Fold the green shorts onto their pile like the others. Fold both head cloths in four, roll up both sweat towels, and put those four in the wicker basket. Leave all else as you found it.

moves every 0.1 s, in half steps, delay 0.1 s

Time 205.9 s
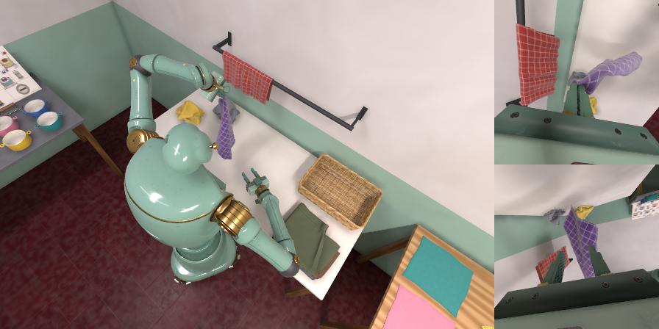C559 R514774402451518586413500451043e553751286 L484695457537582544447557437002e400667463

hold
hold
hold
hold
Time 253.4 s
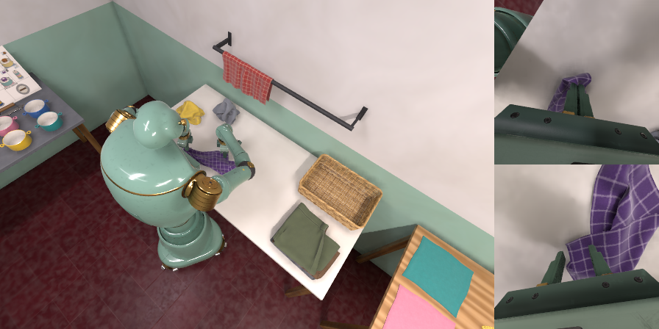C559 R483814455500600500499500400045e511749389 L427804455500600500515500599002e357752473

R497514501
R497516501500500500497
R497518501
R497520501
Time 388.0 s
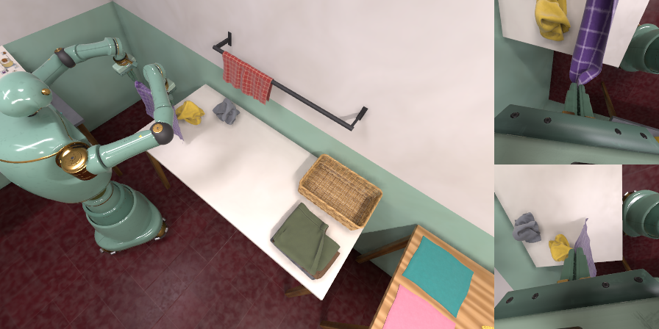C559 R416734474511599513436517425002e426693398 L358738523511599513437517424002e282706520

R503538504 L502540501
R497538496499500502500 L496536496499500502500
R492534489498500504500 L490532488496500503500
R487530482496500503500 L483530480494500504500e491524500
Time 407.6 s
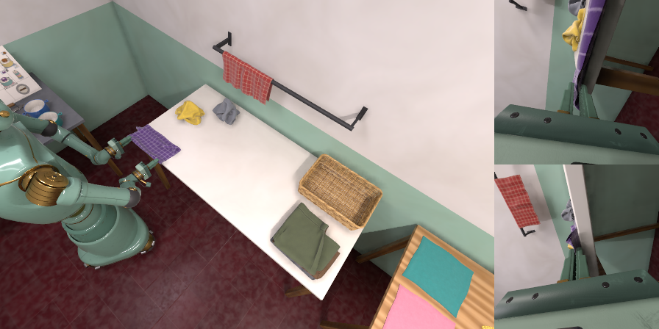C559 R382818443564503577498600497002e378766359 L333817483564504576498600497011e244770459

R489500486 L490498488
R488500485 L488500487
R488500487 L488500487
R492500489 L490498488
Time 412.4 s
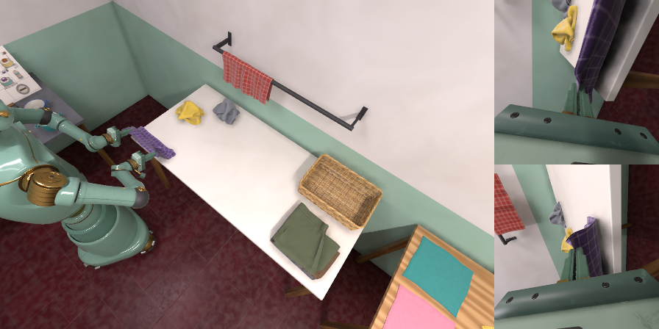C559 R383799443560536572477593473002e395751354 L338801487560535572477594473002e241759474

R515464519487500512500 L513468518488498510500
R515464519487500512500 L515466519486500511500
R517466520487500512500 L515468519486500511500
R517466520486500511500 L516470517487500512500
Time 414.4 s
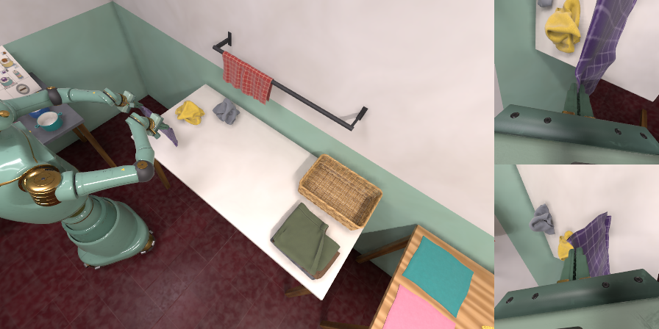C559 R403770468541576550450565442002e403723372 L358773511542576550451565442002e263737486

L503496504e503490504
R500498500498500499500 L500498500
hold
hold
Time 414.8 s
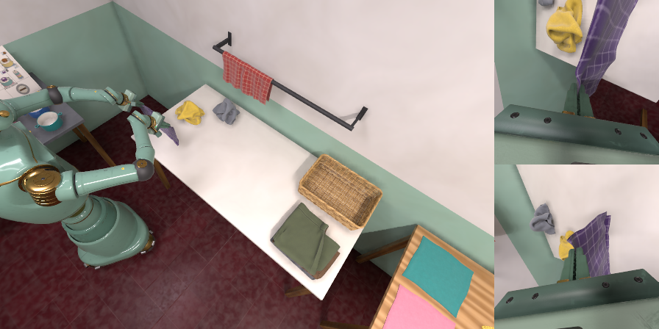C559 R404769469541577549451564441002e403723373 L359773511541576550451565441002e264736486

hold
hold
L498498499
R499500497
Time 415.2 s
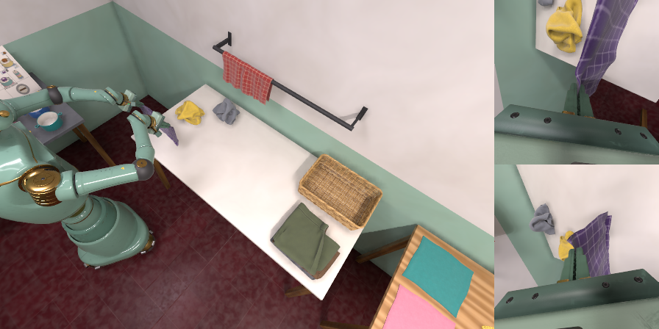C559 R404769469541577549451564441002e403723373 L359773511541576550451565442002e263736486

hold
hold
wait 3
R504500502 L504500502
R510500507503500499500 L508500506
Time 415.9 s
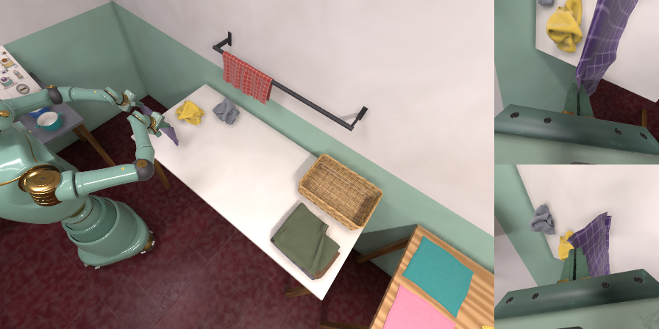C559 R404769469541577549451564441002e403723373 L359773511541576550451565442002e264736486

R515502514504500497500 L515502514501500498500
R521506520504500496500 L520504522504502496500
R524512523504500496500e495502511 L524510523507502495500
R526514524507500495500e495504511 L526514524507500495500
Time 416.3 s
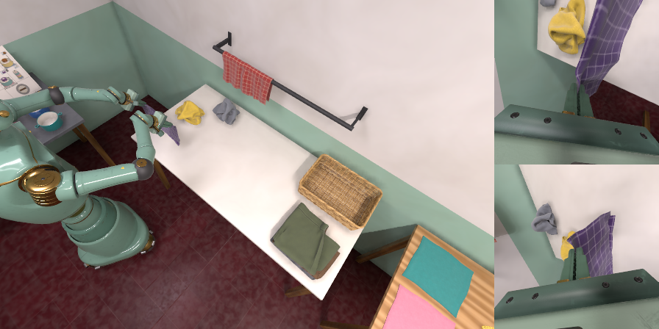C559 R408771472543575551452567443002e401724375 L363774515543575551452567443002e267736485

R521518520508500493500 L521516520507500495500
R514522512508500493500 L516518513507500495500
R507526504507500495500 L508524506505500494500
R499532497504500496500 L500530500505500494500
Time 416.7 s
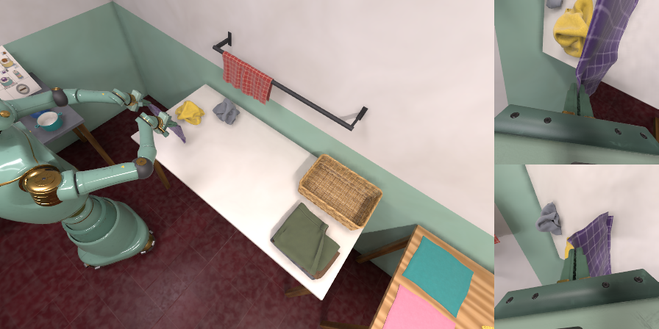C559 R412776476546570555455572447002e400727376 L367778519545570555454571446002e270738483

R493536492504500496500 L495534493504500496500
R489536486504500497500 L490534488504500497500
R487528482 L486530484
R482520478 L483524480501500498500
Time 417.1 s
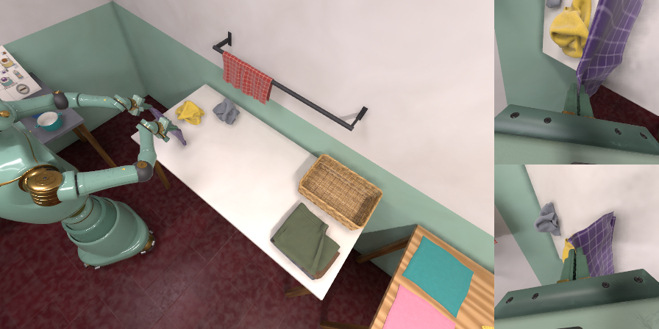C559 R411783475548567557457574449002e399731374 L367785518547568557456574448002e268741482

R476516472 L479518476
R473516469 L476514472
R475516469 L475514469
R476518472 L474514471
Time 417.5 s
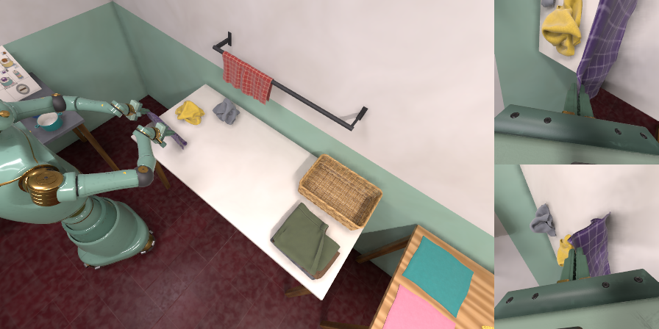C559 R406787468548567557457574449002e400735369 L362790512548567557457574449002e262746481

R478520473 L476516472
R478520473 L478518473
R478520473 L480518474
R478522473e500510487 L480520474e483508498
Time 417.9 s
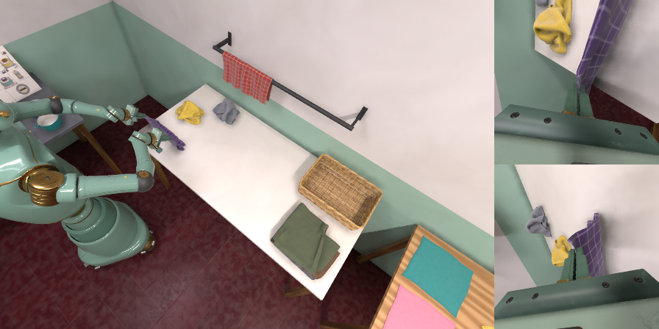C559 R401792462548567557457574449002e400739365 L356793506548567557457574449002e257749480

R477522475 L477520475
R479524476 L477520475
R480524474 L479520476
R479524476 L480520477
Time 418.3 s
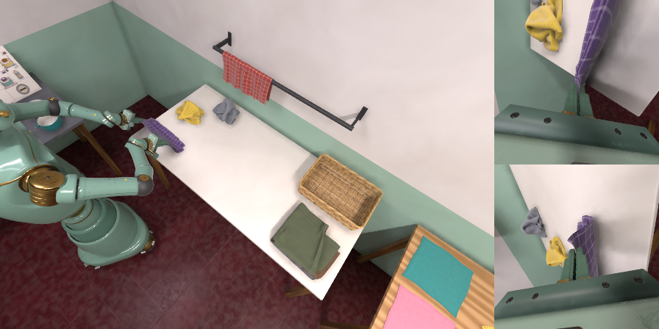C559 R396797457548567557457574449002e399742362 L352798500548567557457574449002e253752479

R480524477 L480524474
R480526477 L479524476
R480526477 L480524477
R480526477 L480522477
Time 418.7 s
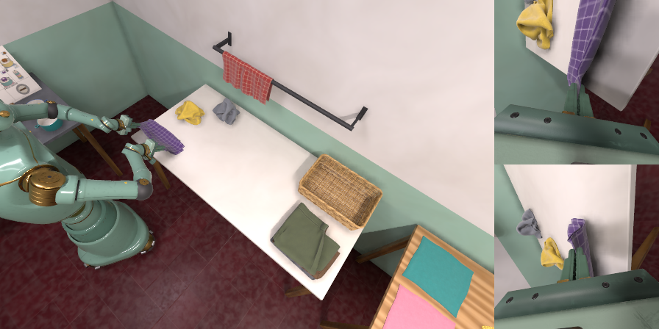C559 R391803452548567557457574449002e398746359 L347803495548567557457574449002e250755477

R480526477 L480522477
R480528477 L480522477
R480526477 L480524477
R480526477e494510490 L480524477
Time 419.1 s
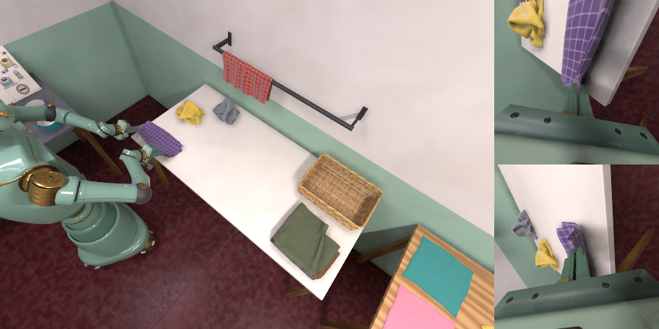C559 R387809446548567557457574449002e396749356 L343808490548567557457574448002e246758474

R480526477 L480522477
R482522478 L479520476
R483518480 L481514479
R486514484 L486510484
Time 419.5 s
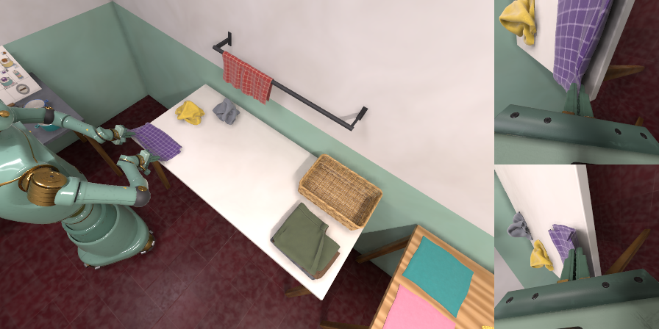C559 R383814441548567557457574449002e394752354 L339813485548567557457574448002e243761472

R490508488 L490506488
R495506493 L495504493
R497502496 L497502496
hold
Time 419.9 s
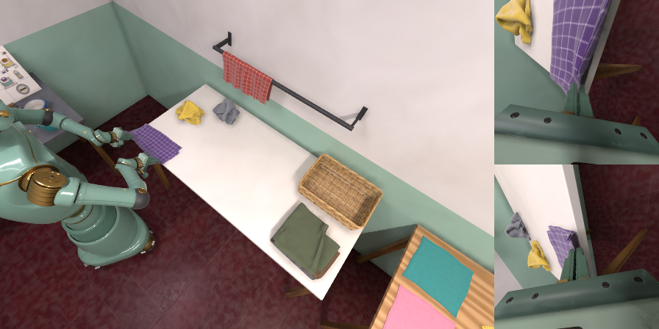C559 R381816439548567557457574449002e394753353 L337815483548567557457574448002e242762471

hold
R500500500500500500513 L500498500500500500513
hold
R500498500
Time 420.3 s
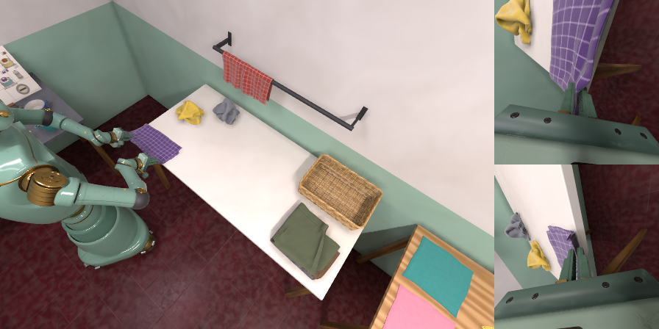C559 R381816439548567557457574449015e394753353 L337815483548567557457574448015e242761471

L500498500
R498496499500500500513 L498498499500500500513
R497496496 L497496496499500502500
R495496493496500503506 L495494493498500504506
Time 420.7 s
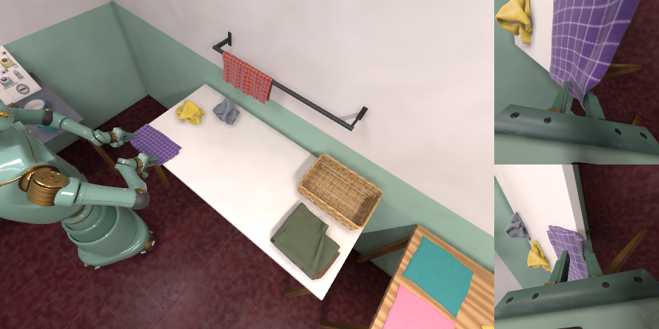C559 R381815439548567557457574449028e394753353 L337815483547567557457574448028e242761471

R490490488493500505500 L488490485493500505500e496494507
R487484482492500507500 L480484477490500506500
R480478477488500510500 L477478470488500510500
R477472475486500511504 L473472469487500512504
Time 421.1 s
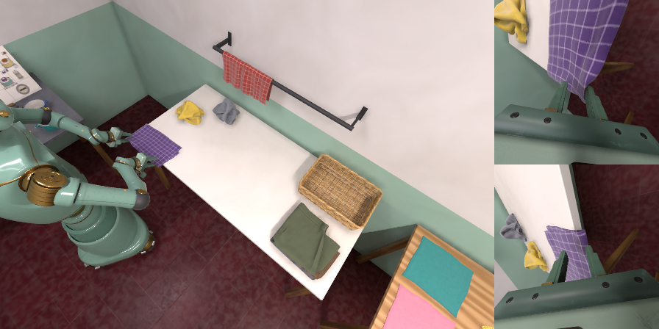C559 R378812435544573552453568444034e395751351 L333811478544574552453568444034e240761472

R477462475486500511500e515480496 L473462469487500512500
R480456477487500512500 L475456469487500512500
R489470486492500507500 L485470481492500507500
R496490494
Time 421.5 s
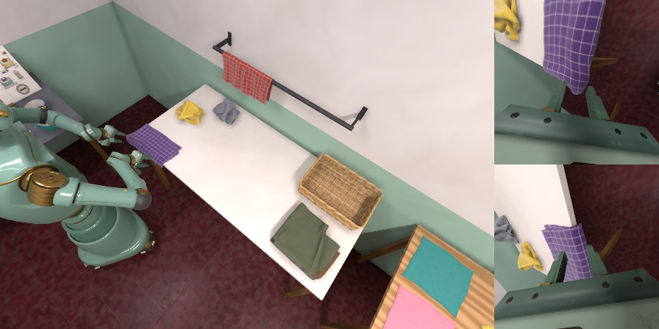C559 R374805431538581546448559438038e398748350 L328803472538580545448559438038e238760473

R500498500
hold
L498498499
hold
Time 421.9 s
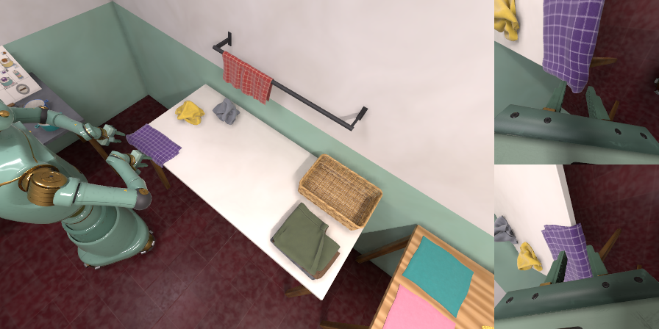C559 R374804431538581545448559438038e398748350 L328803472538581545448559438038e239760473

hold
L500500500
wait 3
B500499501
B502495506
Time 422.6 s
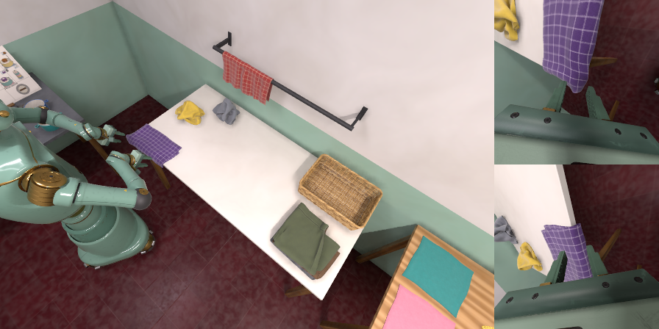C559 R374804431538581545448559438038e398748350 L328803472538581545448559438038e239760473

B505487514
B508479522
B512471530
B515464538
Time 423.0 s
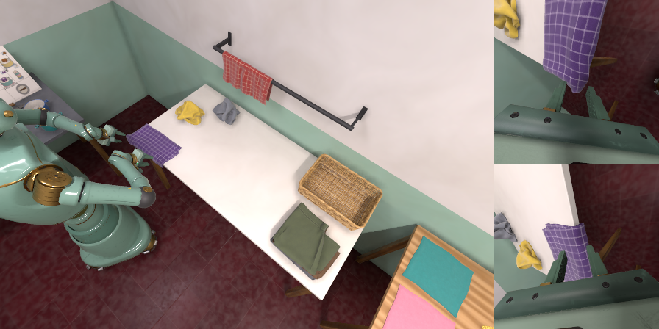C559 R377804433536581547451559436038e404748353 L329803472536581547451559436038e240760469

B518458546
B521452552
B523447557
B525443561
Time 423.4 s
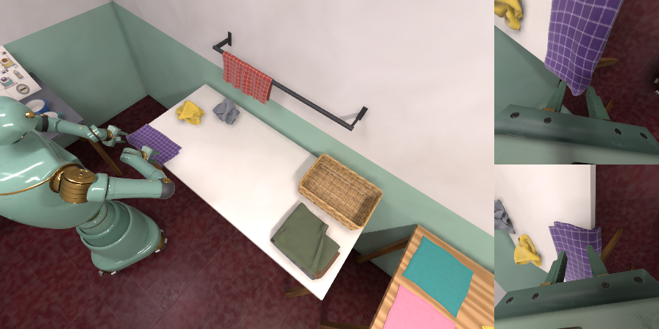C559 R388804441528581552462559429038e431748370 L334803473529581552461559429038e248760454

B527440564
B528438566
B528438567
B528438567
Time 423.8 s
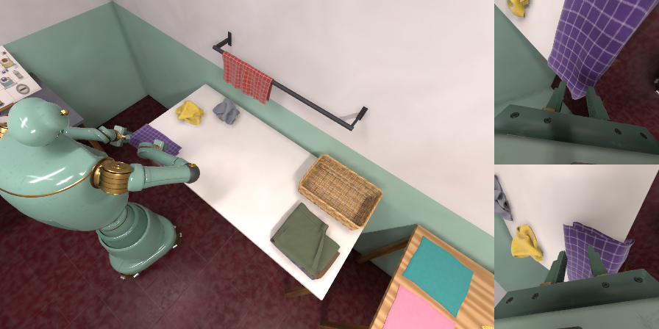C559 R400804455517581557476559423038e456748393 L341803475518581557476559423038e260760439

B527439566
B526442563
B524445559
B522449554
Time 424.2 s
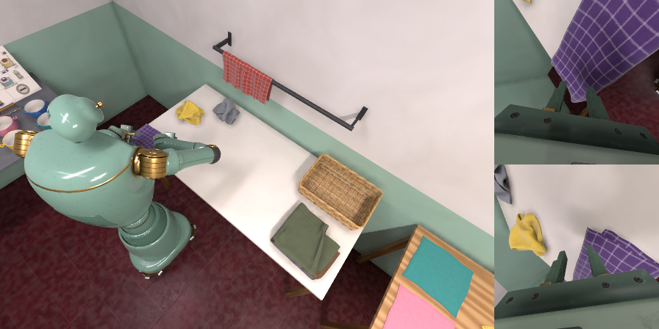C559 R409804470506581559492559420038e476748420 L347803478506581559492559420038e275760427

B519454548
B516461542
B514468535
B511475527
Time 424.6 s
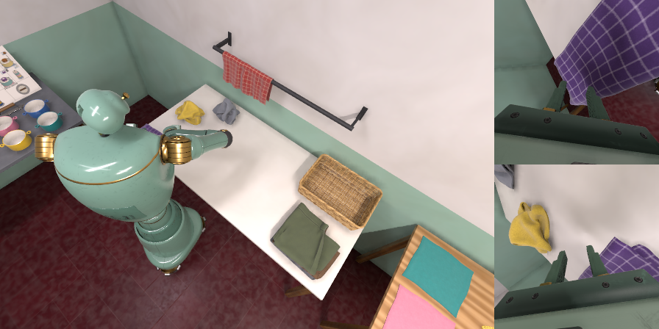C559 R413804482497581559504559419038e486748441 L351803481497581559503559419038e286760421

B507482518
B503490510
hold
hold
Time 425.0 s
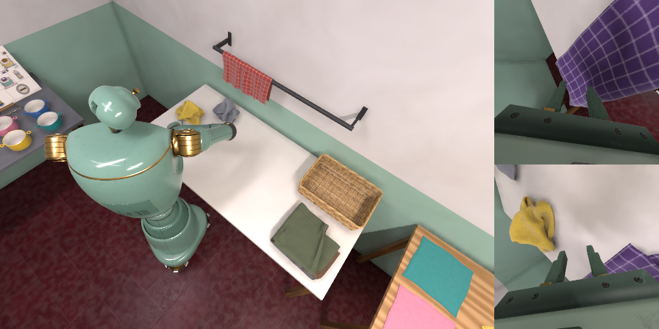C559 R414805486494581559508559420038e488748447 L353803483495581559507559420038e289760419

hold
hold
hold
hold
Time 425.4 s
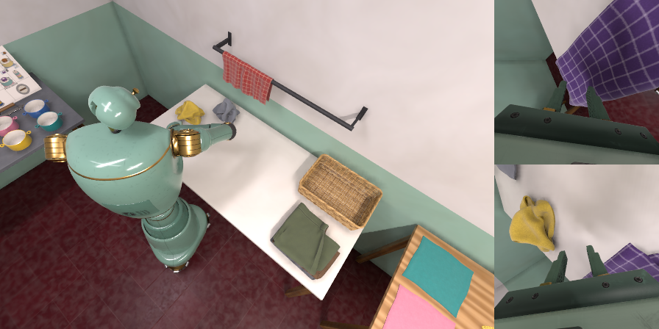C559 R414804486494581559508559420038e488748447 L352803482495581559507559420038e289760419

hold
hold
R499500497498498499500 L502500501498498499500
R494500495496496498503 L501500503496496498503
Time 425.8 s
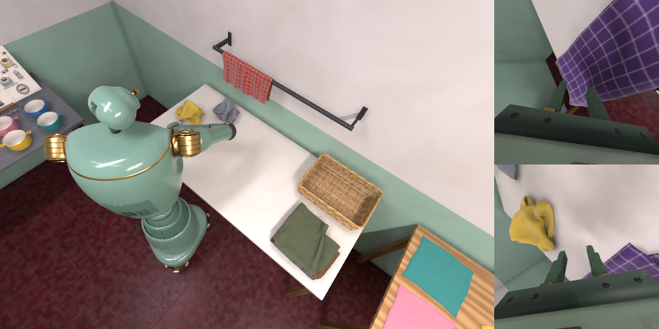C559 R414804486494581559508559420038e488748447 L352803482495581559508559420038e289760419

R488500492495492497500 L501500507495492497500
R484500487491488495503 L504500511491488495506
R480500481488484494500 L507500513489484495500
R477502479486482493503 L506502514486482493503
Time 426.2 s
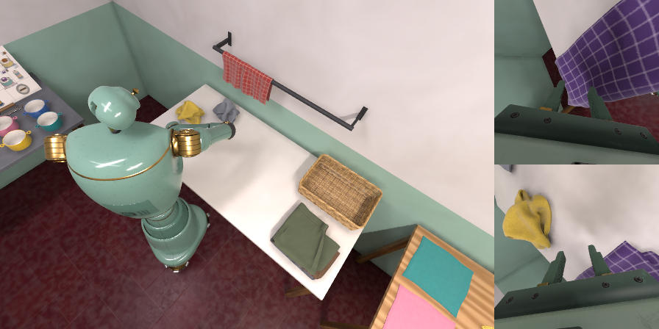C559 R411805484493584554516554417044e486747449 L353804484493584554515554417044e293761422

R477502479484480492500 L506502514484480492500
R475502478484480492504 L506502514484480492504
R478504478484480492500 L507504513486480493500
R480504478484478492503 L505504512486478493503
